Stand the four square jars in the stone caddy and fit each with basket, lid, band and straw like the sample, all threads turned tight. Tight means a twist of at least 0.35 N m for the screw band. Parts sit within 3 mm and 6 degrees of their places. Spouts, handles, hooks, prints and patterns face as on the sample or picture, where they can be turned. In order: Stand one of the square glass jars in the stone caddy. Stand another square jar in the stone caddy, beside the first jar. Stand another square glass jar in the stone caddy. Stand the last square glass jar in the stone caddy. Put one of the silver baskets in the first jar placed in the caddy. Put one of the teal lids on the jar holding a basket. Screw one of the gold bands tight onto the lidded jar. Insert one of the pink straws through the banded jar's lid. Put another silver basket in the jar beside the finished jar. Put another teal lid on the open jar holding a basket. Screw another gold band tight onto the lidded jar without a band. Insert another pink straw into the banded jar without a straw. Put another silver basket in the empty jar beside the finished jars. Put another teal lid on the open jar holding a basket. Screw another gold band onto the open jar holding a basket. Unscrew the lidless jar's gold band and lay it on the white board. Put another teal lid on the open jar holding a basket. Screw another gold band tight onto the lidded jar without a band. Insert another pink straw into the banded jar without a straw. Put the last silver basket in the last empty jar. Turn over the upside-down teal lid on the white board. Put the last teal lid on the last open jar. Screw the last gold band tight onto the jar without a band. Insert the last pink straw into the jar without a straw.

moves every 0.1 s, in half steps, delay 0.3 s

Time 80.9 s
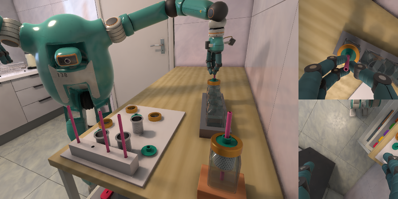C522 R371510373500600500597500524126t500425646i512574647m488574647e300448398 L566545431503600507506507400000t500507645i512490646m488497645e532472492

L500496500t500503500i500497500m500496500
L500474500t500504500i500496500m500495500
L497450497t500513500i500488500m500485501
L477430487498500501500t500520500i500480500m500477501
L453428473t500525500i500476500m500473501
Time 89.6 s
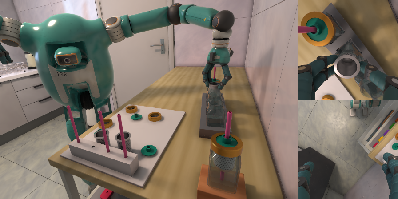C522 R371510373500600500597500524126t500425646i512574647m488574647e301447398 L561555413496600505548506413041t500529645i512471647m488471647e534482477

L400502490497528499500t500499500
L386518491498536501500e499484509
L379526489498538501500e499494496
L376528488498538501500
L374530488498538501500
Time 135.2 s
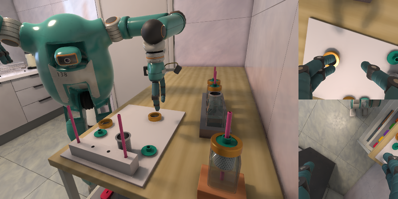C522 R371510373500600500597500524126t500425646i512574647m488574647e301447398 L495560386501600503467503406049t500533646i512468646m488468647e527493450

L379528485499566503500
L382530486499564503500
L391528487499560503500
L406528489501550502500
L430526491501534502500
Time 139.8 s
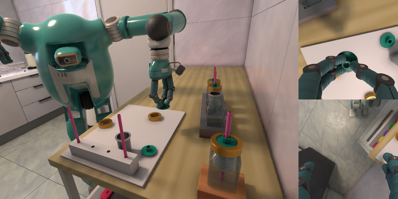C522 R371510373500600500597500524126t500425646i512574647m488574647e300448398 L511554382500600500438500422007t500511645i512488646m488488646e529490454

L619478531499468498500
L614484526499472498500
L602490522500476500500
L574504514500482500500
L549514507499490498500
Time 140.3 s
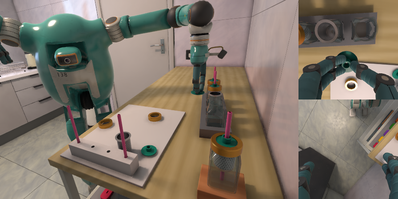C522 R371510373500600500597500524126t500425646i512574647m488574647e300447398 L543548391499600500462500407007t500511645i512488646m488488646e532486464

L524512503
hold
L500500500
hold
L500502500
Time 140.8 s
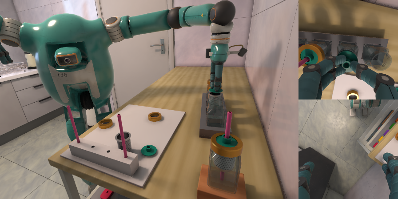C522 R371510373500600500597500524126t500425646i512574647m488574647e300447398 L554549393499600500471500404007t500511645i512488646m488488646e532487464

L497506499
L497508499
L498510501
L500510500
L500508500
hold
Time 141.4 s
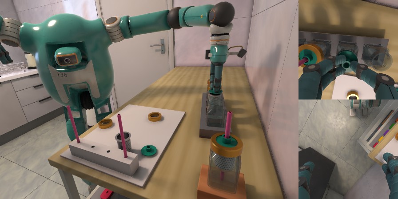C522 R371510373500600500597500524126t500425646i512574647m488574647e301447398 L554551393499600500471500404007t500511645i512488646m488488646e532488464

L500502500
hold
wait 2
L500500500501498502500t500497499i500503499m500502499
Lt500499500i500501500m500501500
Lt500502500i500498500m500499500
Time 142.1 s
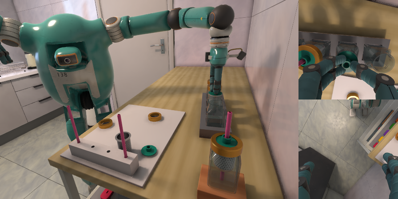C522 R371510373500600500597500524126t500425646i512574647m488574647e301447398 L554552393499600500471500404007t500511645i512488646m488488646e532488464

L498496501t500503500i500497500m500497500
L494482502t500504500i500496500m500496500
L484470503500496500500t500508500i500492500m500491500
L452482507499474498500t500516500i500485500m500484500
L420508511500450500500t500522500i500478500m500478500e505480528
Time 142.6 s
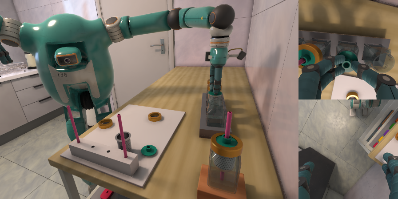C522 R371510373500600500597500524126t500425646i512574647m488574647e300448398 L553551393499600500471500404013t500515645i512485646m488485646e532488464

L400530516500432500500t500523500i500477500m500477500
L394540518500424500500
L392548518501422502500
L394550518501422502500i500497500m500498500
L394554518501422502500
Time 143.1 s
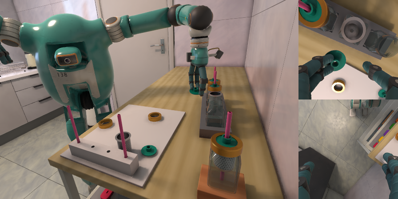C522 R371510373500600500597500524126t500425646i512574647m488574647e301448398 L533554396500600500517500402066t500542646i512459647m488459647e533484470

L397552514501422502500
L409550513501430502500
L424544512500440500500
L444538510500456500500
L464530505500472500500
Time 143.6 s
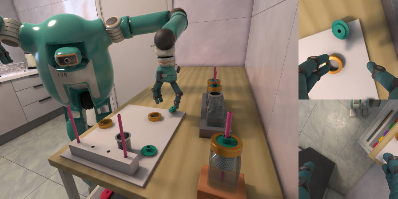C522 R371510373500600500597500524126t500425646i512574647m488574647e300448398 L506568401500600501576500436071t500544646i512456647m488457647e533490467

L482518504
hold
hold
hold
L501514497501498502500t500495500i500505500m500505500
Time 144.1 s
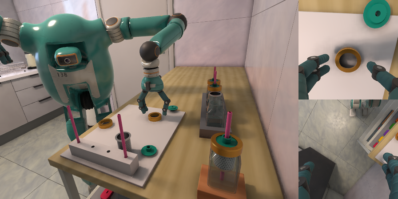C522 R371510373500600500597500524126t500425646i512574647m488574647e300448398 L497574402501600501589500454071t500544646i512456647m488457647e532494463

L502526499
L500526500500500500500t500495500i500505500m500505500
L500516500t500495500i500505500m500505500
Lt500495500i500505500m500505500
Lt500495500i500505500m500505500
L500500500t500495500i500505500m500505500
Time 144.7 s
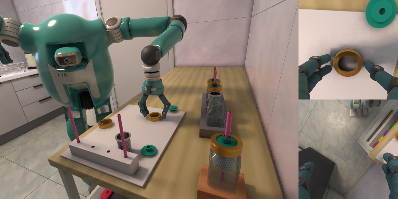C522 R371510373500600500597500524126t500425646i512574647m488574647e300448398 L497578402500600501589501455061t500539646i512461647m488462647e532496463

Lt500495500i500505500m500505500
Lt500499500i500501500m500501500
Lt500489497i500508498m500508498
Lt500478493i500516496m500516496
Lt500471490i500521494m500521494
L502496499t500473491m500521495
L510480499500494500500t500473491i500522494m500522494e502480506
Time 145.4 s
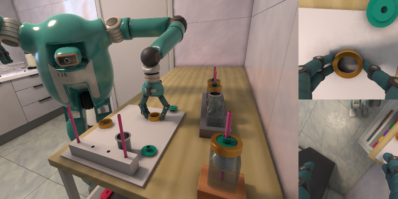C522 R371510373500600500597500524126t500425646i512574647m488574647e300448398 L497579402500600501589500455050t500534645i512467647m488467646e532496463

L522458497500482500500
L546442493500452500500
L572436489500424500500
L589432488500406500500
L597434487500400500500
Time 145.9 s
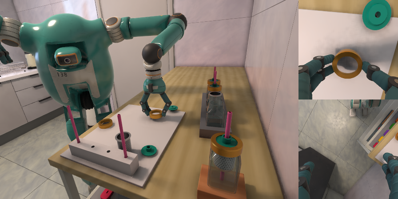C522 R371510373500600500597500524126t500425646i512574647m488574647e301447398 L500573401500600501593500464048t500533645i512467646m488467646e533491465

L601436486500398500500
L603440486500398500500
L606442484499398498500
L604448485499400498500
L600462484500408500500e495494478
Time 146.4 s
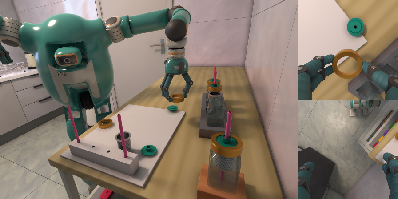C522 R371510373500600500597500524126t500425646i512574647m488574647e301447398 L525555398499600500586500551048t500533645i512467646m488467646e533484471

L590478485500418500500
L566502491501442497500
L539520496499468498500
L516520499499486498500
hold
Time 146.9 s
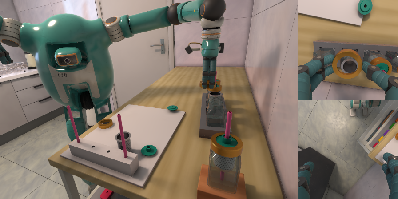C522 R371510373500600500597500523126t500425646i512574647m488574647e300448398 L551545394499600500519500598048t500533645i512467646m488467646e532484465

hold
hold
L501504502500502500500
L501508502
L500512500500502500500
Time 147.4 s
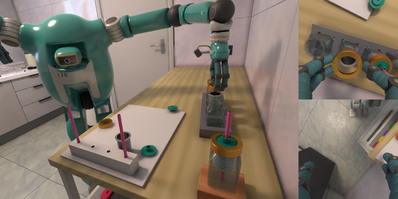C522 R371510373500600500597500524126t500425646i512574647m488574647e300448398 L554548394500600500510500600048t500533645i512467646m488467646e532485465

L500512500
L500516500
L500520500
L500520500
L500516500
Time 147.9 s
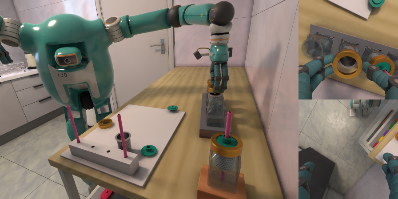C522 R371510373500600500597500524126t500425646i512574647m488574647e300448398 L555550394500600500511500599048t500533645i512467646m488467646e532486465

L500510500
L500506500
L500504500
L500502500
hold
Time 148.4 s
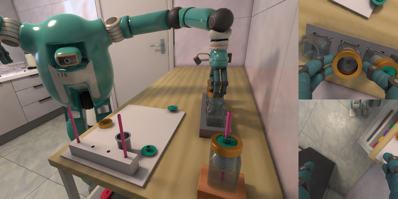C522 R371510373500600500597500524126t500425646i512574647m488574647e300448398 L554555394500600500511500599048t500533645i512467646m488467646e532487464

hold
L500500500500530500500
L500500500500562500500
L500500500500584500500
L500500500502598499500
L500500500502604499500
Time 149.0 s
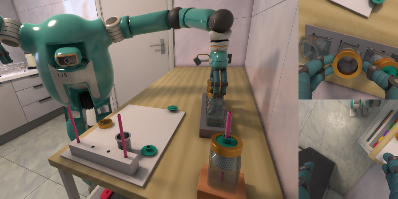C522 R371510373500600500597500524126t500425646i512574647m488574647e300448398 L555555394500600500526500597048t500533645i512467646m488467646e532488464

L500500500500606500500
L500500500500606500500
L499500503500606500500
L499500503502606499500
L500502500502606499500
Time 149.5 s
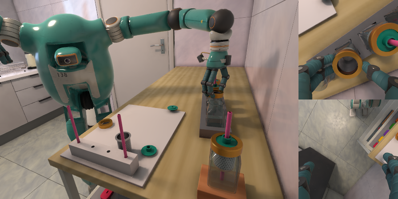C522 R371510373500600500597500524126t500425646i512574647m488574647e300448398 L555555394499600500592501538048t500533645i512467646m488467646e532489464

L500502500500606500500
L501502502500606500500
L501502502500606500500e499494498
L500502500500608500500
L501502502500606500500
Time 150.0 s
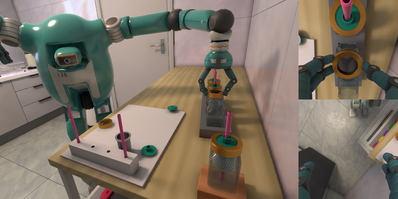C522 R371510373500600500597500524126t500425646i512574647m488574647e300448398 L554555394499600500583501445048t500533645i512467646m488468646e532490464

L501502502500606500500
L501502502500606500500
L501502502502606499500
L501502502502606499500
L501502502500606500500
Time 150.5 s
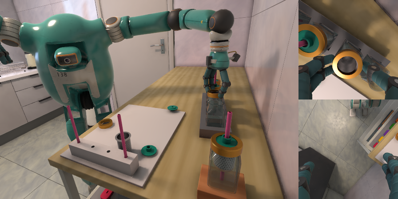C522 R371510373500600500597500524126t500425646i512574647m488574647e301447398 L554555394499600500500500400048t500533645i512467646m488468646e532489464

L503502501500606500500
L503502501500606500500
L502502499500608500500
L502502499500608500500
L502502499500606500500
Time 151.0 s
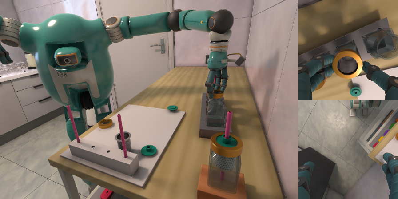C522 R371510373500600500597500524126t500425646i512574647m488574647e301447398 L554555394499600500417499445048t500533645i512467646m488468646e532490464

L500502500500606500500
L500502500500606500500
L500502500500604500500
L500502500500592500500
L500500500500574500500
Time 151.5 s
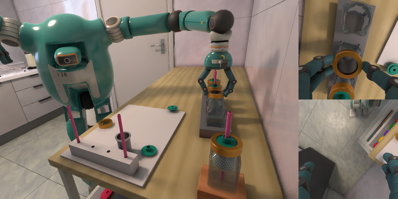C522 R371510373500600500597500524126t500425646i512574647m488574647e301447398 L554555394499600500408499539048t500533645i512467646m488468646e532491464

L500500500500544500500
hold
hold
hold
L500500500500498500500t500486497i500511498m500511498
